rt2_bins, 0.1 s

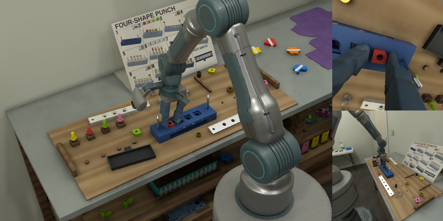R 501 -12 60, 1 14 -99, 16 98 14, 34. Base. Camera -482 761 1174, 60 -47 -65, -64 -77 -4

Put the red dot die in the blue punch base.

0 128 128 143 128 128 132 158 128 128 128
